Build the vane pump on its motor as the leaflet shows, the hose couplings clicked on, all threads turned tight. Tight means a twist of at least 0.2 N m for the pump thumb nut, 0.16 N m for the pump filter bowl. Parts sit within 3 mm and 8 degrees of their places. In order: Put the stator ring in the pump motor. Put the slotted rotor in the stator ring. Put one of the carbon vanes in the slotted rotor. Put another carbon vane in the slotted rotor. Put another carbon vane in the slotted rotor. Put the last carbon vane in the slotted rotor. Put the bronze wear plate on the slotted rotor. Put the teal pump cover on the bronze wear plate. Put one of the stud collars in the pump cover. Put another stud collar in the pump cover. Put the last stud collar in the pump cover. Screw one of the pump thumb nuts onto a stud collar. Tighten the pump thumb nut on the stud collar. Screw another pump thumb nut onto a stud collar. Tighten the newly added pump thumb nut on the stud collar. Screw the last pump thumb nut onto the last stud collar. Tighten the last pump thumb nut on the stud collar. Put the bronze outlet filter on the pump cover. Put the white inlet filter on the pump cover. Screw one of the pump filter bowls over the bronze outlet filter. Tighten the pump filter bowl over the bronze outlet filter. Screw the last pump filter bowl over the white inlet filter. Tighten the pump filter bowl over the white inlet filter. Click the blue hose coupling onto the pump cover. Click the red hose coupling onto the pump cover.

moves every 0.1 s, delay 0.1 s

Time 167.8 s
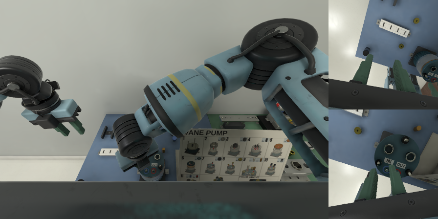C546 R482606290495599509587500550023e555520306 L424593306500600500599500515040e360540265 E500546

R547477508499508499500e551481493 L529546495500487500500
R549480509499508499500e554486490 L528547494500487500500
R550483509498508499500e555490488 L527548494500488500500
R551485509498508499500e555494484 L525548495500488500500e519520527
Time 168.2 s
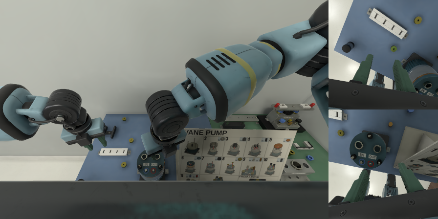C546 R503596294497600508592500539060e579513302 L437614304500600500594500534040e367548278 E500546

R551486509498508499500e556497480 L523549496500487500500e519522524
R551486509499508499500e555498475 L520549497501487500500e519526519
R551488509499508499500e553502472 L515549497500489500500e516528513
R551488509498508499500e551505469 L508544498500491500500e512524507
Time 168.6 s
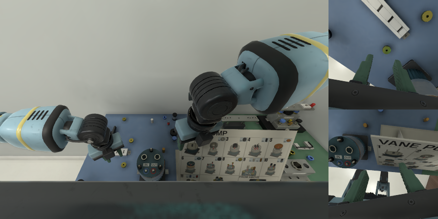C546 R525590298498600506596500527060e603513291 L447636302499600500586501551040e375559286 E500546

R552489509498508499500e548508466 L503530499
R552490509498508499500e544511464 L500514499500498500500
R551489509499507499500e540513463
R551488509499507499500e535514462
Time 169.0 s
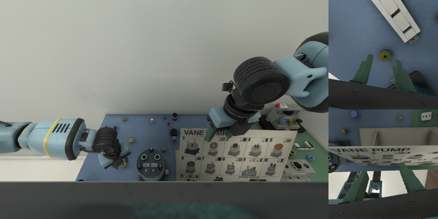C546 R548585302499600503599501516060e623517275 L448647301500600500582501557040e377563287 E500546

R552491510498508499500e531517464
R552490511499508499500e527517464 L500499501
R549491509499508499500e520518470
R543491508499507499500e514512475
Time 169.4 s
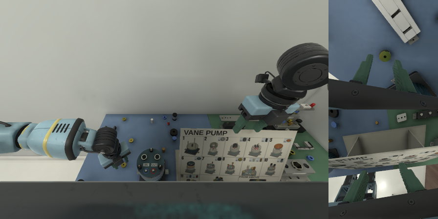C546 R570580305499600501600501504060e635525259 L448647301500600500582500557040e377563287 E500546

R530495506499505499500e508509485
R513497503
hold
R499500501
